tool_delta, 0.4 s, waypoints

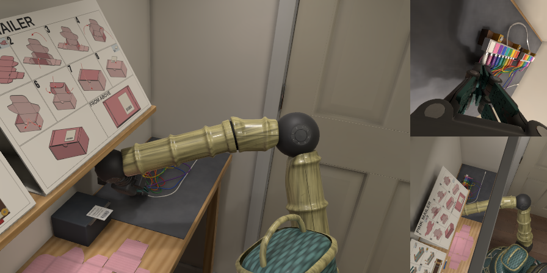R -164 728 958, 21 77 60, 23 -64 73, 1. Base. Camera 763, 3 48 88, 100 -6 0

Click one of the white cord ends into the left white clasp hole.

R501500501500502500515 B500500500
